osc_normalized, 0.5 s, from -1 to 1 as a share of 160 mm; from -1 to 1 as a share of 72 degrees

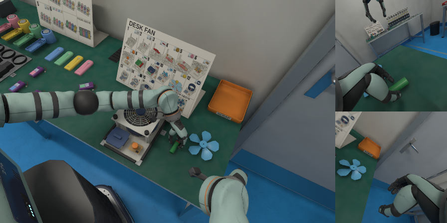R 533 -296 180, 0 0 -100, 100 -10 0, 40, tips 13 13 105, 18 65 106, 3 66 105. L 549 -68 24, -32 -12 -94, -31 95 -1, 15, tips 13 -20 104, 13 -58 105, 6 -37 62. Base. Camera 305 -265 738, 37 40 -84, 78 -63 4

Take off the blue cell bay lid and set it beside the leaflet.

[0.000, 0.000, 0.000, 0.000, 0.000, 0.000, 0.00, 0.000, 0.000, 0.000, 0.000, 0.000, 0.000, 0.000, 0.000, 0.000, -0.004, 0.000, 0.609, 0.000, 0.000, 0.000, 0.63, 0.000, 0.000, 0.000, 0.000, 0.000, 0.000, 0.000, 0.000, 0.000, 0.000, 0.000, 0.000]
